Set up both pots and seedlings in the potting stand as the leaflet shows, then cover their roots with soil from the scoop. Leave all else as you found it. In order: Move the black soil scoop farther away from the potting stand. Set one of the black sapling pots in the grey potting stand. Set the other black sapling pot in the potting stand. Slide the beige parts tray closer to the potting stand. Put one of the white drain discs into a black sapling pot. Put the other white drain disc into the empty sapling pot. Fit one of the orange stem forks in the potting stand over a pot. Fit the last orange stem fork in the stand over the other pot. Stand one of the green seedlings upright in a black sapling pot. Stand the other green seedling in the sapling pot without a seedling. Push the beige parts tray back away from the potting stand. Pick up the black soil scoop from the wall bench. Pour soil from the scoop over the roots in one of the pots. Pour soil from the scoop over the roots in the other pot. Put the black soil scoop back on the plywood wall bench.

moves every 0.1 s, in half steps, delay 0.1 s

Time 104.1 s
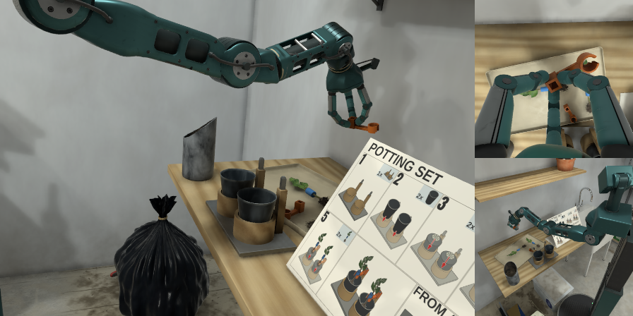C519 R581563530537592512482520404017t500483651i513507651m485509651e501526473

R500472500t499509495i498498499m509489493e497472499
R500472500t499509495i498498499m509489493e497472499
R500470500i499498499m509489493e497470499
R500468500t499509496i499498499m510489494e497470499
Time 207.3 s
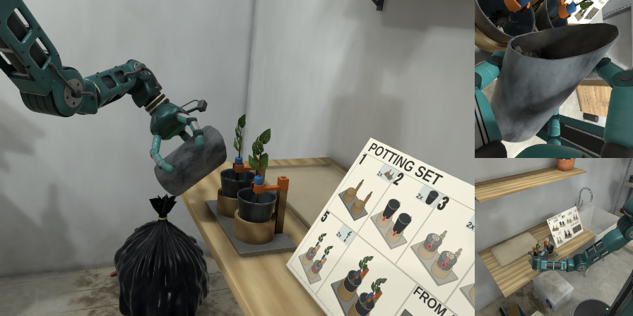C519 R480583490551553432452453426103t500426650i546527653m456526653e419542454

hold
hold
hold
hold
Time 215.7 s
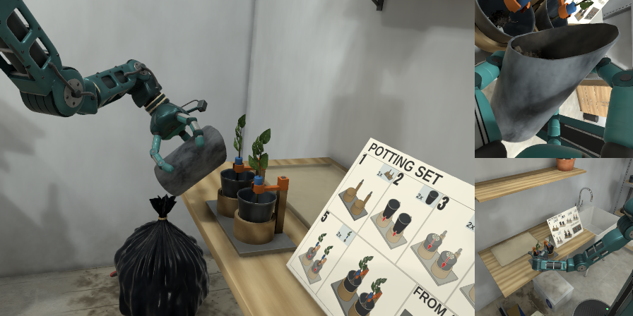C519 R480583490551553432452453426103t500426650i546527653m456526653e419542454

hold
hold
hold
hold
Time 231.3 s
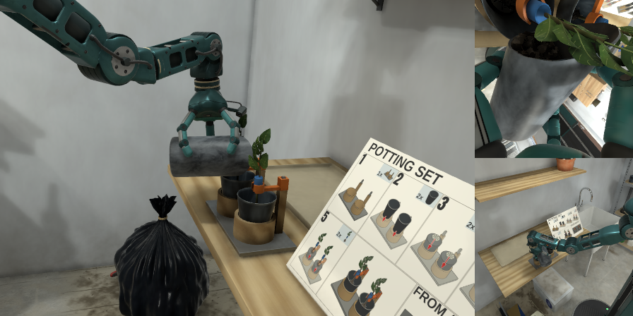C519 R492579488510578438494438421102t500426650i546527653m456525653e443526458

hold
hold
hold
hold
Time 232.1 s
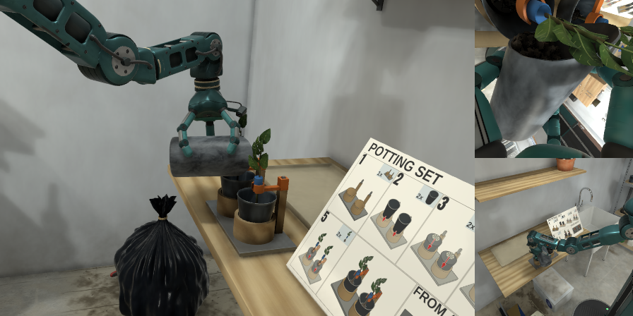C519 R492579488510578438494438422102t500426650i546527653m456525653e443526458

hold
hold
hold
hold
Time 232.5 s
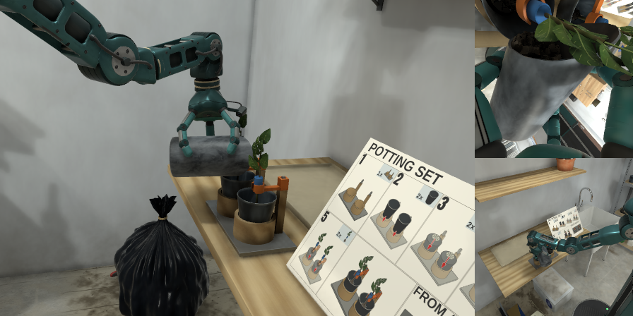C519 R492579488510578438494438422102t500426650i546527653m456525653e443526458

hold
hold
hold
hold
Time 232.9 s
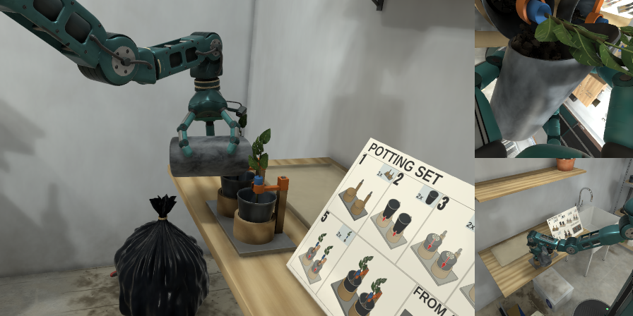C519 R492579488510578438494438422102t500426650i546527653m456525653e443526458

hold
hold
hold
hold
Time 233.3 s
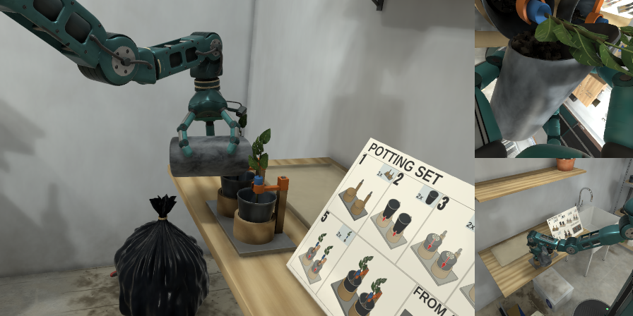C519 R492579488510578438494438422102t500426650i546527653m456525653e443526458

hold
hold
hold
hold
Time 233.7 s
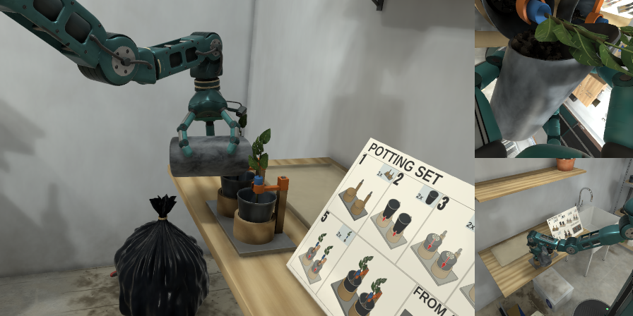C519 R492579488510578438494438422102t500426650i546527653m456525653e443526458

hold
R503496492501484502500
R507496486501476502500
R502496495501496502500
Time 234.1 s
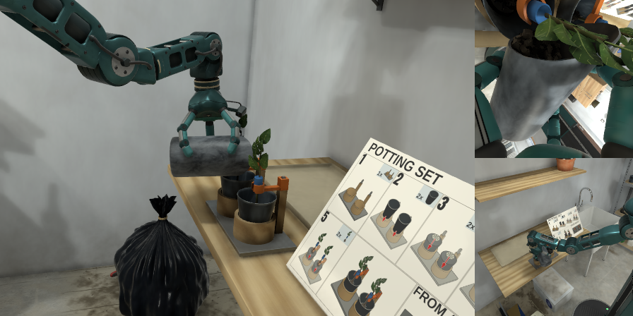C519 R492579487513578439498438421102t500426650i546527653m456525653e443527457

R494494511501520502500
R490494523501532502500
R491496521501530502500
R498496505501506502500
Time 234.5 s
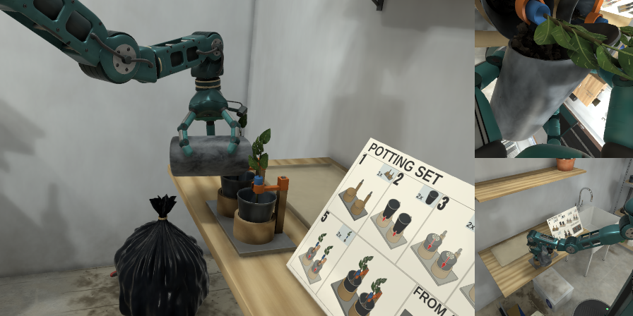C519 R491579488508578438492438422102t500426650i546527653m456525653e444524459

R505496487502480504500
R508496477503468503500
R509494479503470501500
R500496496501494502500
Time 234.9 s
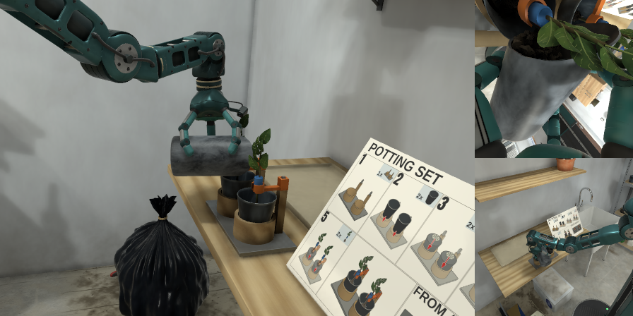C519 R492579488511578439498438421102t500426650i546527653m456525653e444526457

R493496514499522503500
R490496523499534503500
R491496521501530502500
R498496505503506501500
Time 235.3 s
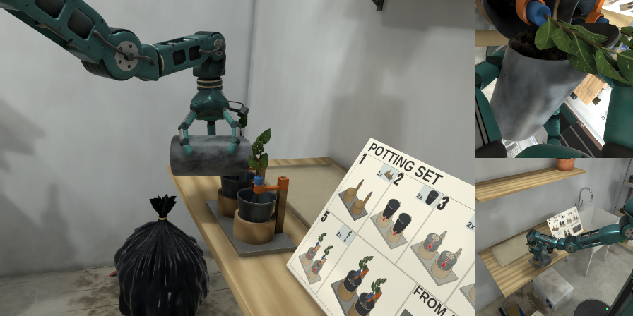C519 R492578489506578437492438422102t500426650i546527653m456525653e445523459

R505494487503480503500
R507496475502468504500
R509494479501470502500
R501496497501494502500
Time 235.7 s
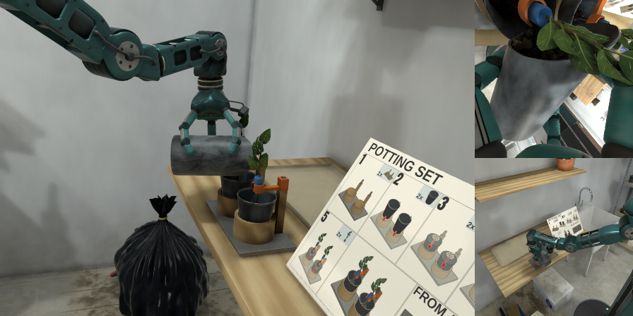C519 R492578488510578439499438421102t500426650i546527653m456525653e445525458

R493496514501520502500
R490496523501534502500
R493496520501532502500
R499494503501506502500
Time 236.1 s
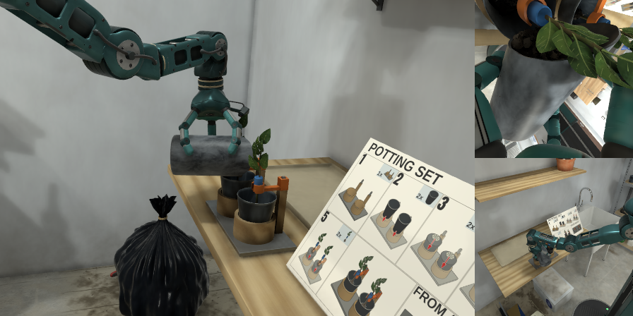C519 R492578489504578438493438422102t500426650i546527653m456525653e446522459

R505496485501480502500
R506496478501468502500
R508494482502470504500
R501496497502494504500
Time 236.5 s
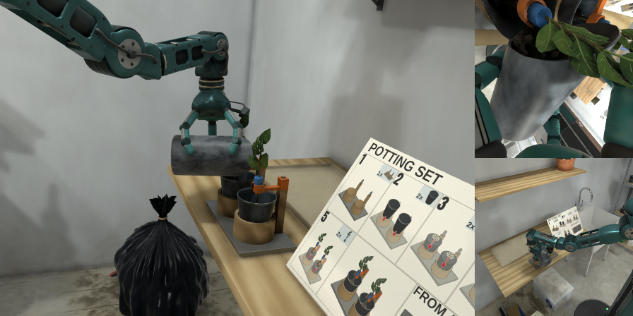C519 R493578488509578438499438421102t500426650i546527653m456525653e445524458

R494496511501520502500
R491496521503534501500
R492496518503532503500
R497496503503506503500
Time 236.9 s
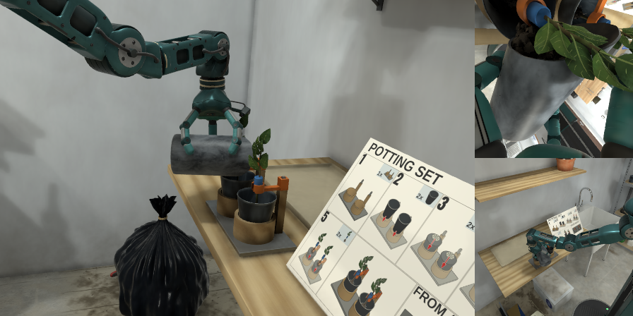C519 R492578489503579438493439421102t500426650i546527653m456525653e447521459

R503496486503480501500
R506496478503468501500
R510494481503470501500
R503496497502494504500
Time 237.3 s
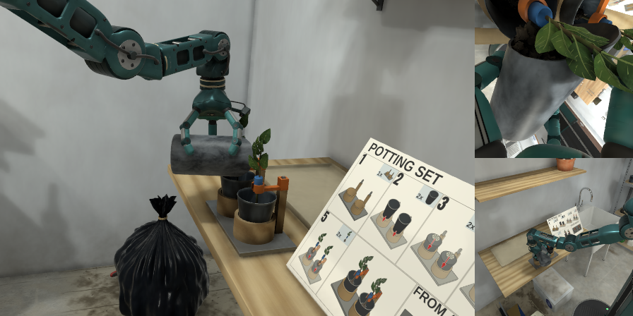C519 R493578488507580440500440420102t500426650i546527653m456525653e446524458

R494496511502520504500
R491496521503534501500
R490496519503532501500
R497496503503506503500
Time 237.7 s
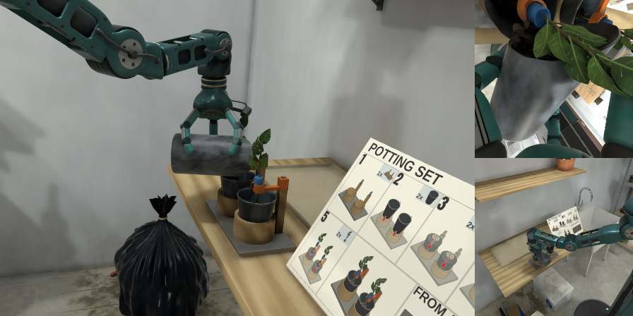C519 R492578489501580440494441420102t500426650i546527653m456525653e447522458

R504496488503480503500
R508496477503468501500
R508494482503470501500
R500496496502494504500
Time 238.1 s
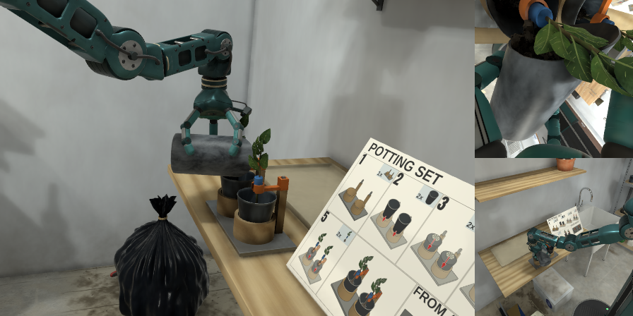C519 R493578488505581442500442419102t500426650i546527653m456525653e447525457

R494496511502520504500
R491496521501534502500
R490496519501530502500
R497496503503506501500
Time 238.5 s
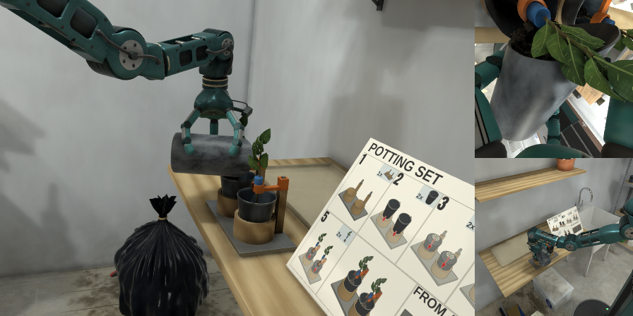C519 R492578489500581442494442419102t500426650i546527653m456525653e448522458

R504496488504482500500
R503496486503482501500
hold
hold
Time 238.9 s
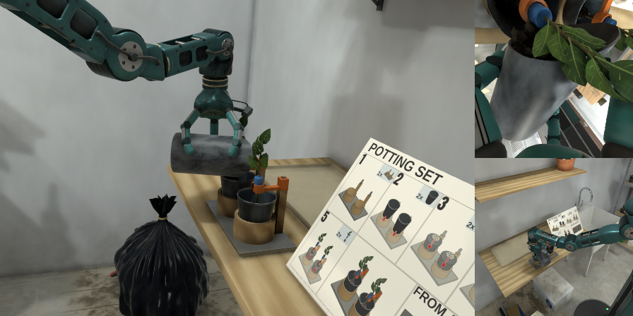C519 R492578488502582443497443418102t500426650i546527653m456525653e447524457

R501496502501500502500
hold
hold
hold
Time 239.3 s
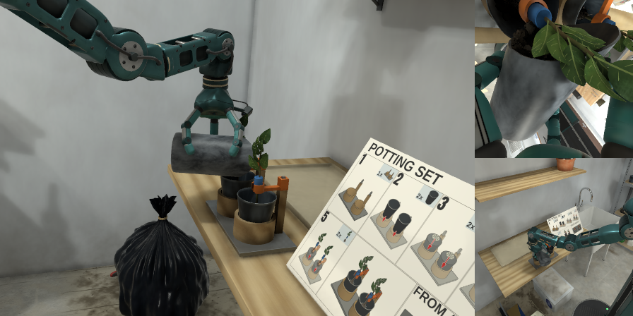C519 R493578488502582443497443418102t500426650i546527653m456525653e447524457

hold
hold
hold
hold
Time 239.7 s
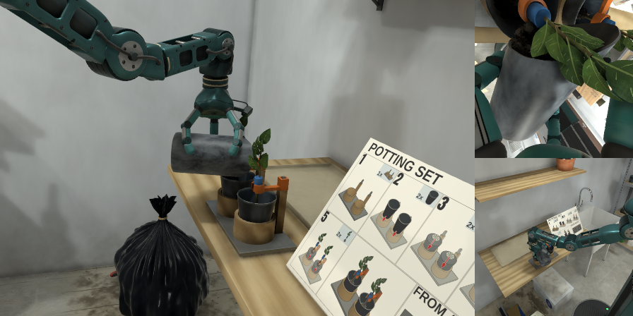C519 R493578488502582443497443418102t500426650i546527653m456525653e447524457

hold
hold
hold
hold
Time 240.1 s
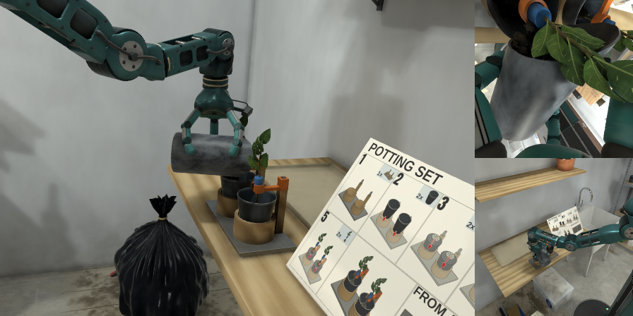C519 R493578488502582443497443418102t500426650i546527653m456525653e447524457

hold
Rt500526502i488493499m510494499
hold
hold
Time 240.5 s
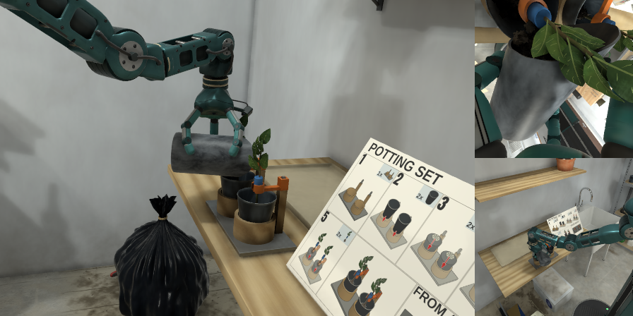C519 R493578488502582443497443418102t500426650i546527653m456525653e447524457

hold
hold
hold
hold
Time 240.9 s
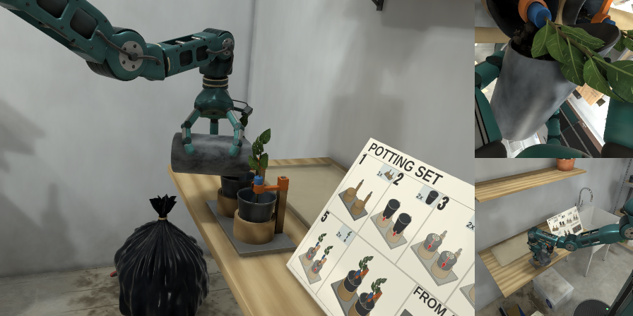C519 R493578488502582443497443418102t500426650i547527653m456525653e447524457

hold
hold
hold
hold
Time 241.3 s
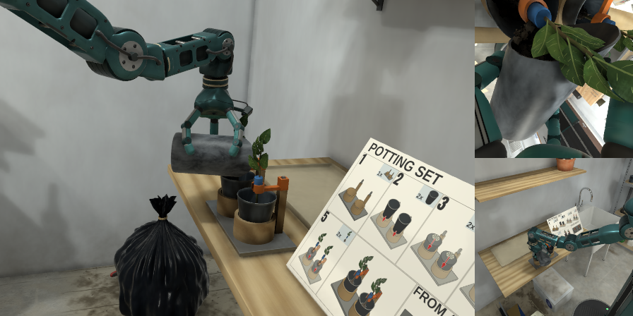C519 R493578488502582443497443418102t500426650i547527653m456525653e447524457

hold
hold
hold
hold
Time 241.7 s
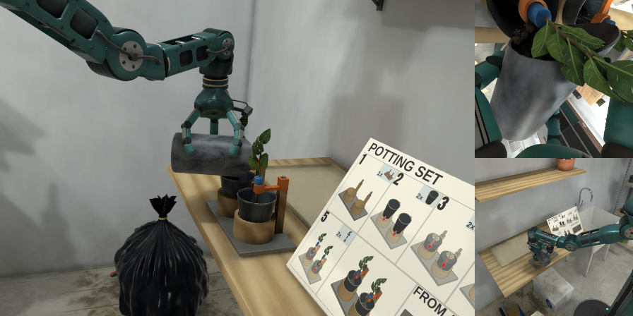C519 R493578488502582443497443418102t500426650i547527653m456525653e447524457

hold
hold
hold
hold
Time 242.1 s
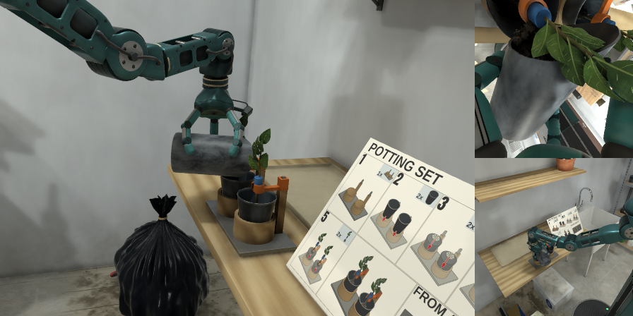C519 R493578488502582443497443418102t500426650i547527653m456525653e447524457

hold
hold
hold
hold
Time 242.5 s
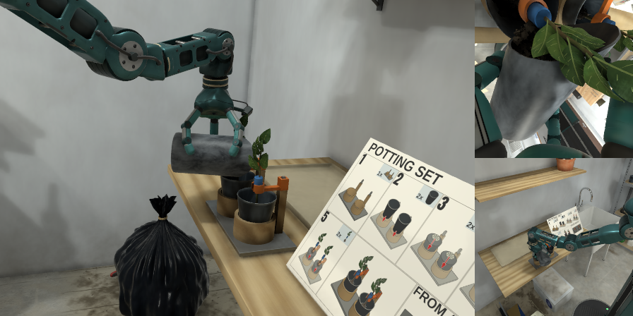C519 R493578488502582443497443418102t500426650i547527653m456525653e447524457

hold
hold
hold
hold
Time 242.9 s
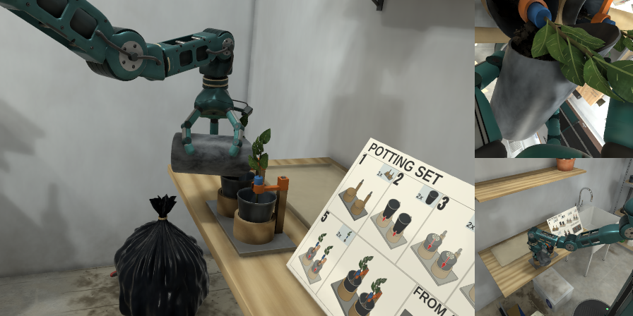C519 R493578488502582443497443418102t500426650i547527653m456525653e447524457

hold
hold
hold
hold
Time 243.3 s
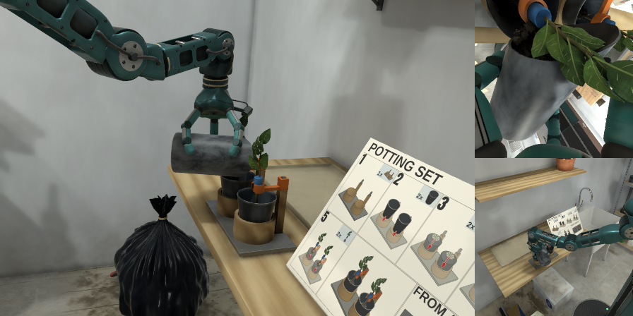C519 R493578488502582443497443418102t500426650i547527653m456525653e447524457

hold
hold
hold
hold
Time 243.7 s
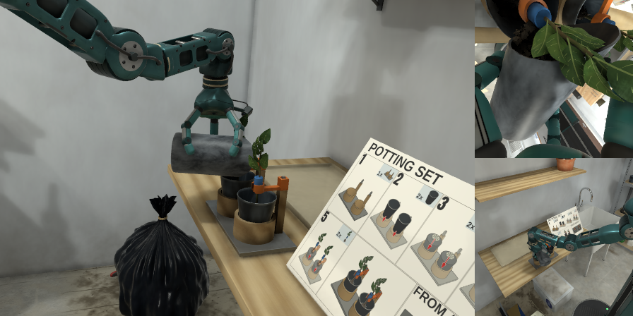C519 R493578488502582443497443418102t500426650i547527653m456525653e447524457

hold
hold
hold
hold
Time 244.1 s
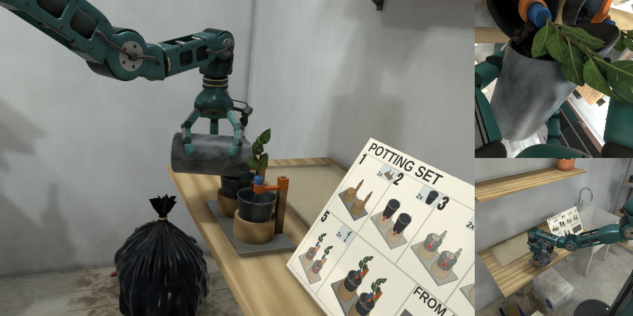C519 R493578488502582443497443418102t500426650i547527653m456525653e447524457

hold
hold
hold
hold
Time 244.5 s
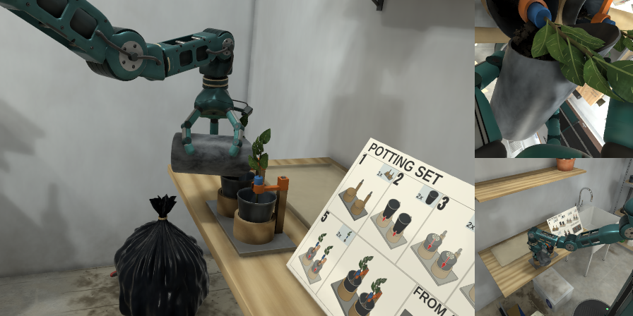C519 R493578488502582443497443418102t500426650i547527653m456525653e447524457

hold
hold
hold
hold
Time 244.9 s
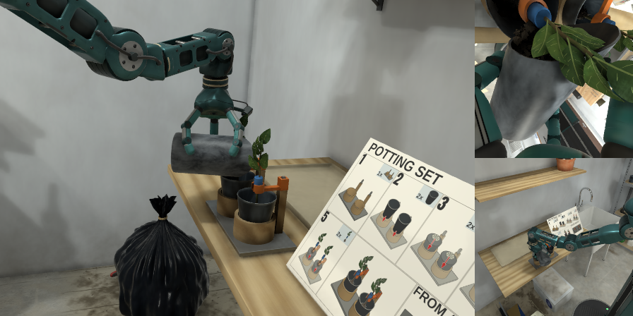C519 R493578488502582443497443418102t500426650i547527653m456525653e447524457

hold
hold
hold
hold
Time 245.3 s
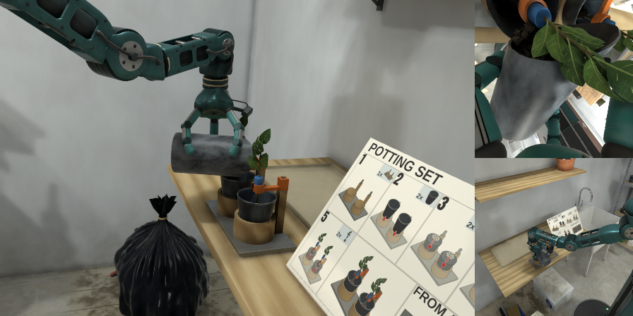C519 R493578488502582443497443418102t500426650i547527653m456525653e447524457

hold
hold
hold
hold
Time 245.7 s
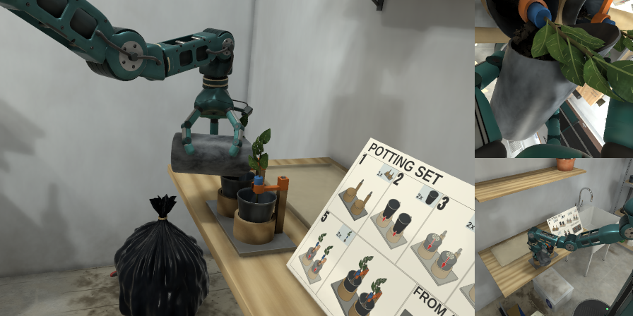C519 R493578488502582443497443418102t500426650i547527653m456525653e447524457

hold
hold
hold
hold
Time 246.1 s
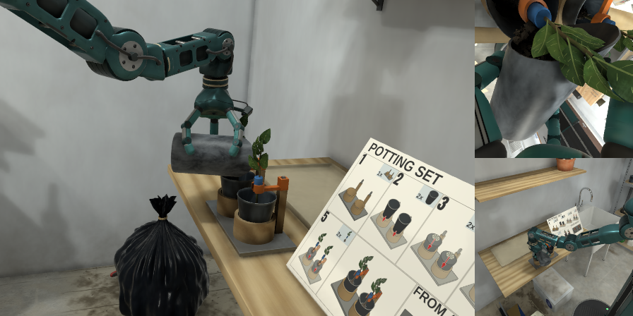C519 R493578488502582443497443418102t500426650i547527653m456525653e447524457

hold
hold
hold
hold
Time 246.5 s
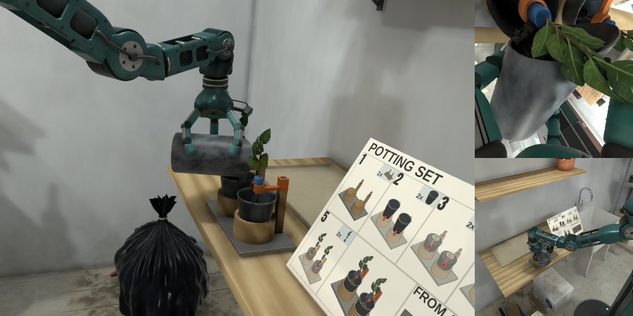C519 R493578488502582443497443418102t500426650i547527653m456525653e447524457

hold
hold
hold
hold
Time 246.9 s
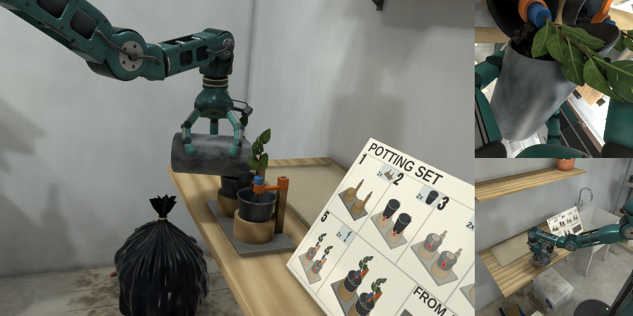C519 R493578488502582443497443418102t500426650i547527653m456525653e447524457

hold
hold
hold
hold
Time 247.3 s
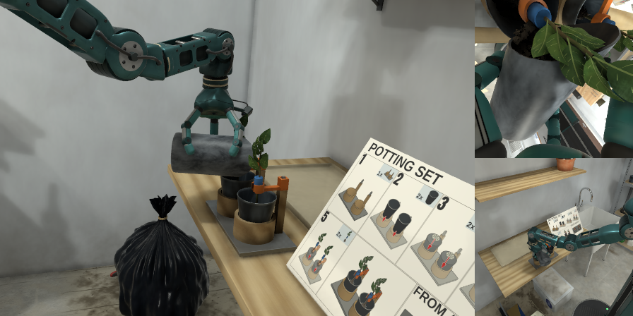C519 R493578488502582443497443418102t500426650i547527653m456525653e447524457

hold
hold
hold
hold
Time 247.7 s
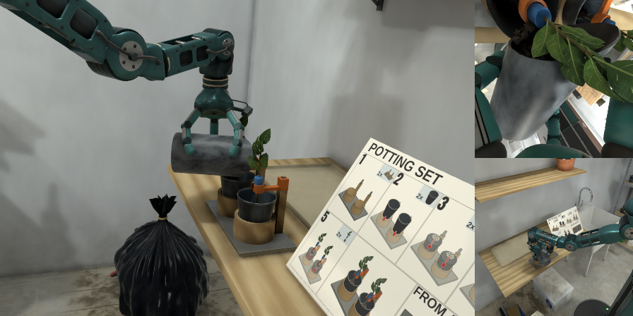C519 R493578488502582443497443418102t500426650i547527653m456525653e447524457

hold
hold
hold
hold
